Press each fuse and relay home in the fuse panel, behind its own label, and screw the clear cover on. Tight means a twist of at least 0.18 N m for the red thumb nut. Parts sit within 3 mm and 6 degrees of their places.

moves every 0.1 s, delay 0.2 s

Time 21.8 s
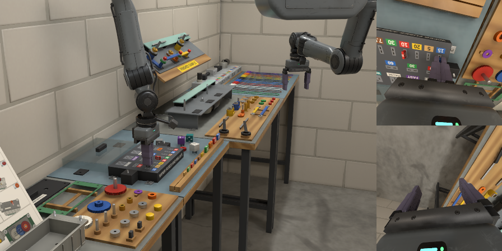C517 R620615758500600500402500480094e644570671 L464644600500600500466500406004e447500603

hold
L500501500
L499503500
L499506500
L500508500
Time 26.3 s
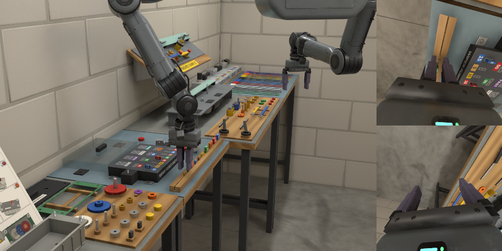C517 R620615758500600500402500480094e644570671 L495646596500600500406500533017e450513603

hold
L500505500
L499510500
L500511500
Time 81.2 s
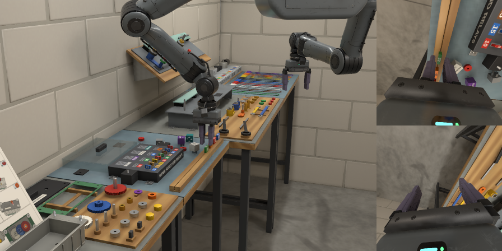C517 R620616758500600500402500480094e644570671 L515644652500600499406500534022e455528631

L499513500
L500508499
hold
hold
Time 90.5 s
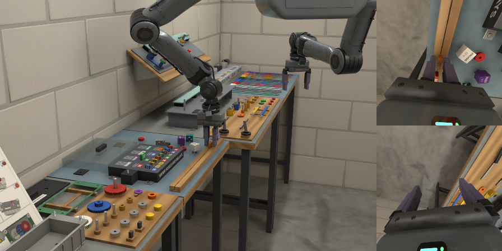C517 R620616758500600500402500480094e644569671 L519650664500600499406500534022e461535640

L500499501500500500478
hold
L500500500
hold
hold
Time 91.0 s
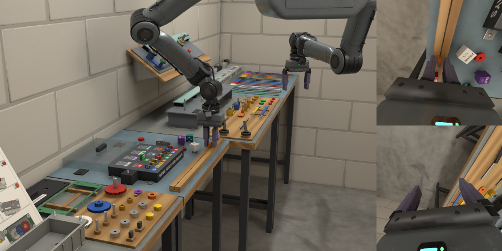C517 R620616758500600500402500480094e644569671 L519650664500600499406500534016e462536640

hold
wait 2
L500484500
L497469499
L484473496
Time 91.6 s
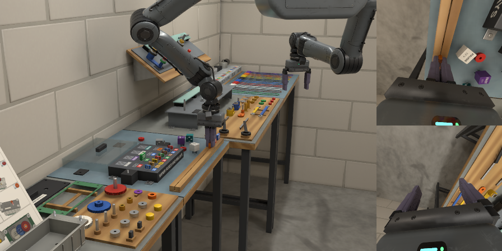C517 R620616758500600500402500480094e644569671 L519650664500600499406500534008e462536640

L470484491
L455486487e478466475
L445484484
L441490483
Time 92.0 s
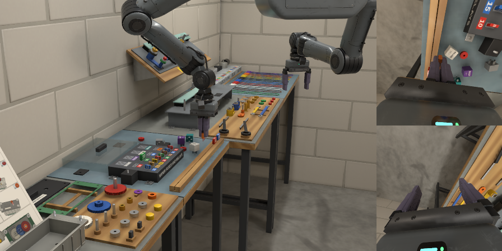C517 R620616758500600500402500480094e644569671 L510639661500600499406500534008e455527634

L442498483
L445503484
L448505485
L458507488
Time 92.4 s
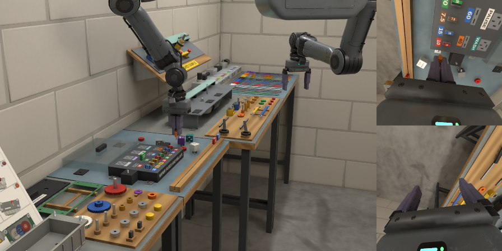C517 R620616758500600500402500480094e644570671 L484636654500600499406500534008e448511620

L471509492
L486511495
L496512498
L501508500
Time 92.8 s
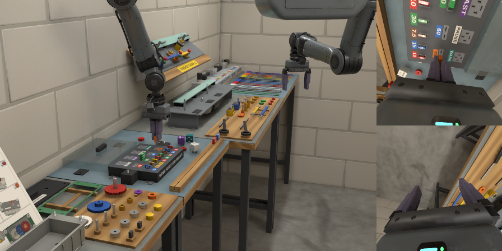C517 R620616758500600500402500480094e644570671 L468639649500600499406500534008e447506614

hold
hold
hold
hold
L500502500500499500500
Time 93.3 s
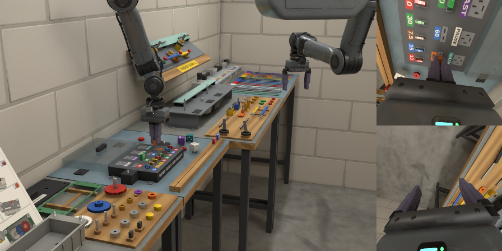C517 R620616758500600500402500480094e644570671 L468642649500600499406500534008e447508615

L500504501
L500508501
L500512500
L500514500
L500515500
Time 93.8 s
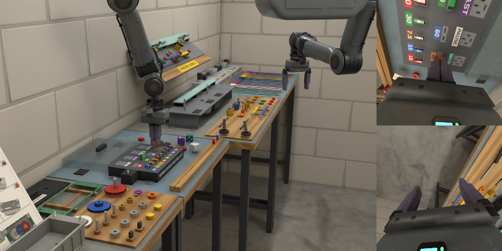C517 R620616758500600500402500480094e644570671 L468644649500600499406500533008e447509616

L500512500
hold
hold
hold
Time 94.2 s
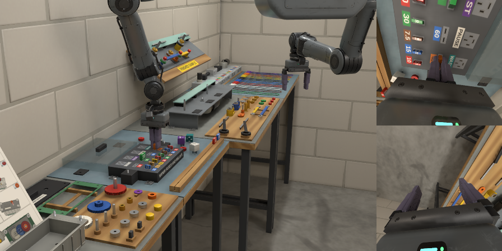C517 R619616758500600500402500480094e644570671 L468646649500600499406501533008e448511617

L500505500
L500500500
L500499500
L500498500
hold
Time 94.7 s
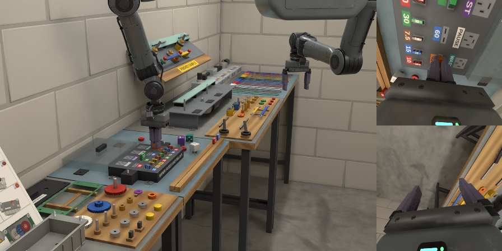C517 R620616758500600500402500480094e644570671 L468646649500600499406500533008e448511617

hold
L500498500500500500514
hold
hold
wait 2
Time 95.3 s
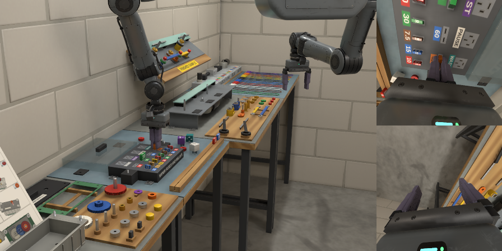C517 R620615758500600500402500480094e644570671 L468646649500600499406500533008e448511617

hold
hold
hold
L500490500
L502480501
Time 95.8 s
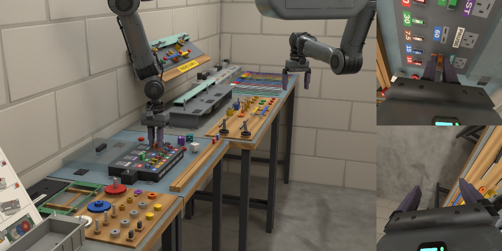C517 R620616758500600500402500480094e644570671 L468646649500600499406500533022e448511617

L512483506
L526491513
L540494519e502511517
L548495523
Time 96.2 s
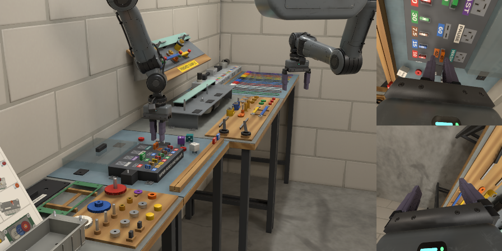C517 R620616757500600500402500480094e644570671 L471639651500600499406500533022e447507615

L550499525
L551504524
L551506524
L551507525500501500500
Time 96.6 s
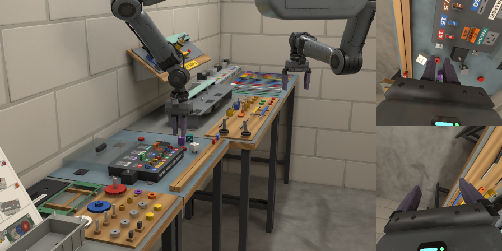C517 R620616758500600500402500480094e644570671 L492638661500600499406500533022e449515624

L549507524e522529536
L545506521e523525534
L535504517e520519526
L525503512
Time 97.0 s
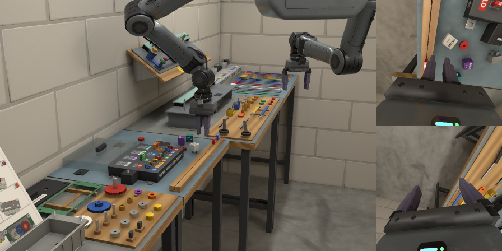C517 R620615758500600500402500480094e644570671 L514641672500600499406500534022e457529640

L513505506
L504507502
L499505500
L499502500
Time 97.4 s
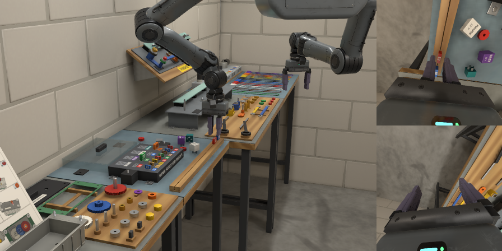C517 R620616758500600500402500480094e644570671 L524643676500600499406500534022e464535648

hold
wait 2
L501507500
L501513500
L501514500
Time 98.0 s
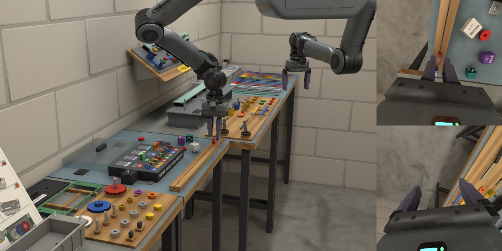C517 R620616758500600500402500480094e644570671 L523644676500600499406500534022e465536648

L500512500
L500508500
hold
hold
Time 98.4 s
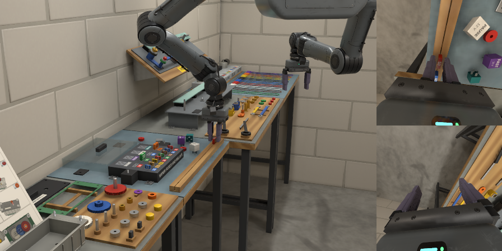C517 R620616758500600500402500480094e644570671 L524650676500600499406500534022e467538648

L499500500500500500478
hold
hold
hold
hold
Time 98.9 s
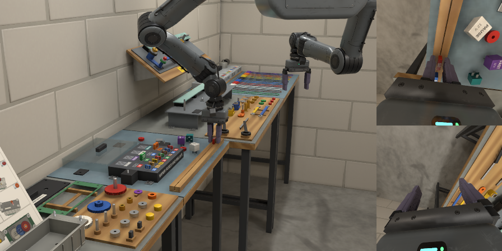C517 R620616758500600500402500480094e644570671 L524651676500600499406500534022e467539648

hold
hold
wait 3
L500483500
L498468499
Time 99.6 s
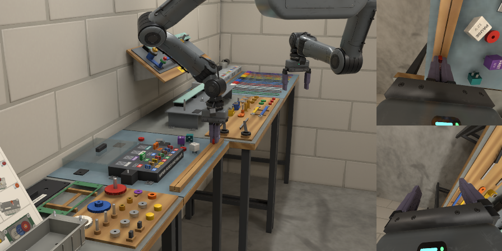C517 R620616758500600500402500480094e644570671 L524651676500600499406500534008e467539648

L488473489
L476484477e478479479
L465488464e473471467
L457487459
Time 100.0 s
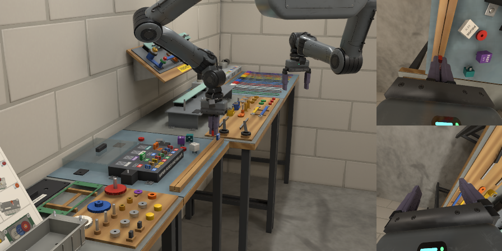C517 R620615758500600500402500480094e644570671 L521641675500600499406500534008e462534645

L454487456
L455488455
L455491456
L455494456
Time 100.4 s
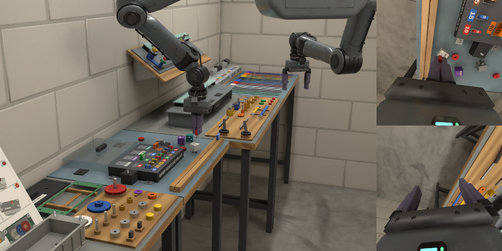C517 R620616758500600500402500480094e644569671 L504635657500600499406500534008e451519628

L455495456
L454497456500499500500
L454500456
L455504456
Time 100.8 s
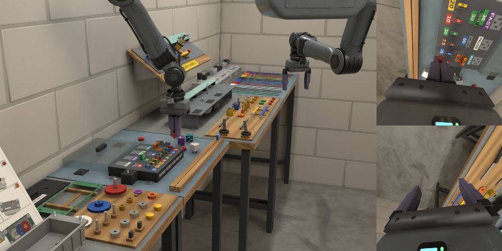C517 R620616758500600500402500480094e644570671 L484632637500600499406500534008e446501610

L457507458
L460509461
L468513469
L478517478
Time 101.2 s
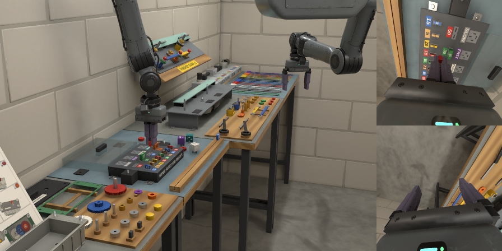C517 R620616758500600500402500480094e644570671 L464633618500600499406500533008e447491602

L490517489
L497514497
L500508500
hold
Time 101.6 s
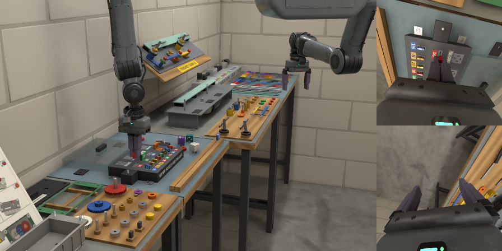C517 R620616758500600500402500480094e644570671 L453640608500600499406500533008e447495603

hold
hold
hold
L500502501
L499504501
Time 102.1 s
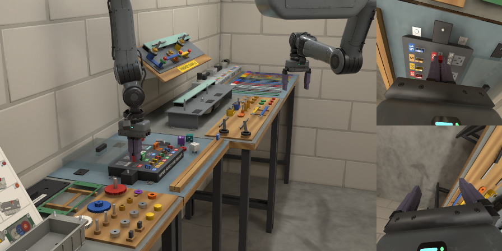C517 R620616758500600500402500480094e644570671 L453642608500600499406500533008e447497604

L500508500
L500512500
L500515501
L500515500
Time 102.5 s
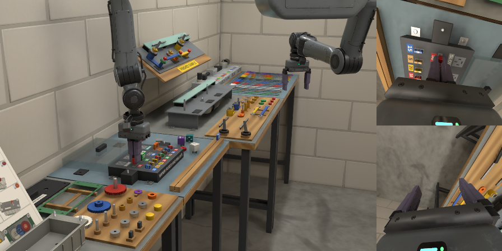C517 R620616758500600500402500480094e644569671 L453644608500600499406500533008e447499605

L500513500
hold
L501501500500500500500
hold
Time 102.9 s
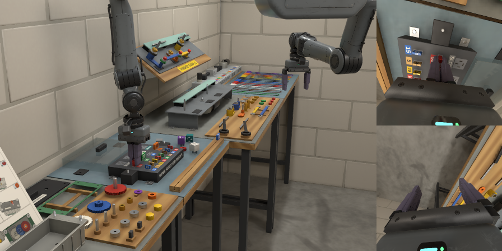C517 R619616758500600500402500480094e644569671 L453646608500600499406500533008e447501605

hold
hold
hold
L500492500
L500485501
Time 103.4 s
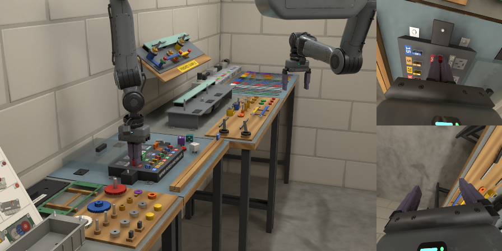C517 R620616758500600500402500480094e644570671 L453646608500600499406500533008e447501605

L499485500
hold
hold
hold
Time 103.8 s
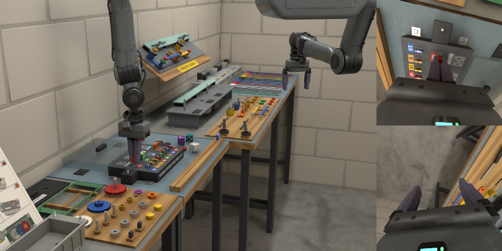C517 R620615758500600500402500480094e644570671 L453642608500600499406500533008e447497604

hold
L500501501
L501503501
L501505500
L500507499
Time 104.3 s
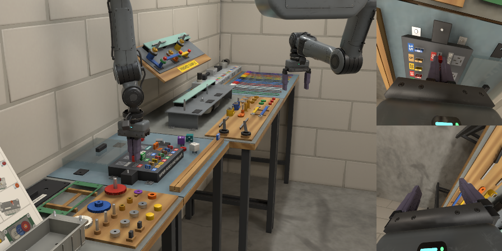C517 R620616758500600500402500480094e644569671 L453642608500600499406500533008e447497604

hold
L500502501
hold
hold
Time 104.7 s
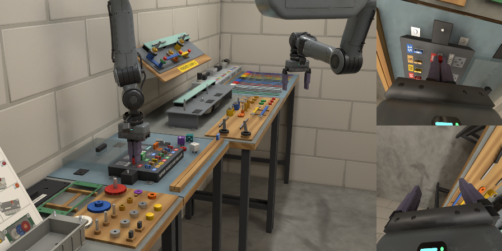C517 R620616758500600500402500480094e644569671 L453644608500600499406501533008e447499605

L500504501
L500508501
L500513501
L500515501
L500513501
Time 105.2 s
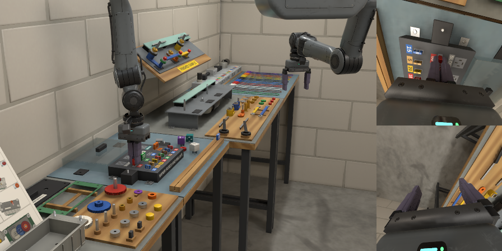C517 R620616758500600500402500480094e644569671 L453645608500600499406501533008e447500605

hold
hold
hold
L500505501
L500500501
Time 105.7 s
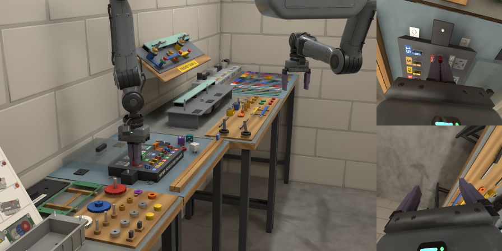C517 R619616758500600500402500480094e644569671 L453646608501600499406501533008e447501605

L500499501
L500498501
hold
hold
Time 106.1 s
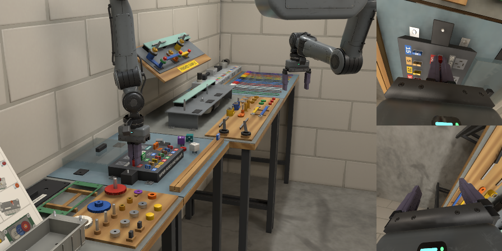C517 R620616757500600500402500480094e644570671 L453646608500600499406500533008e447501605

L500498501500500500514
hold
hold
hold
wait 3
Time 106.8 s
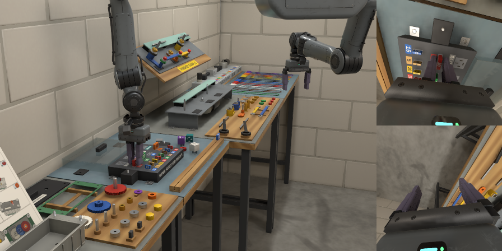C517 R620615758500600500402500480094e644569671 L453646608500600499406500533022e447501605

hold
L499489500
L501479502
L510482511
L522490523
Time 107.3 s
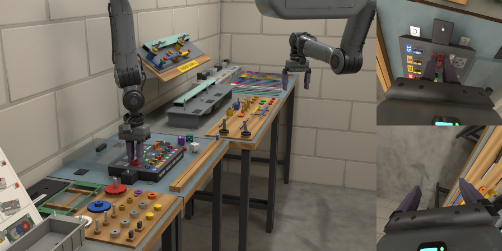C517 R620616758500600500402500480094e644570671 L453644608500600499406501533022e447499605

L534493535
L539492542
L542492545
L543494546
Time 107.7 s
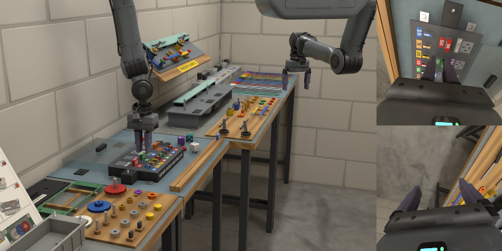C517 R620616758500600500402500480094e644570671 L462638618500600499406500533022e447495604

L542499546
L542503546
L543504545e506535532
L543504545e509535537
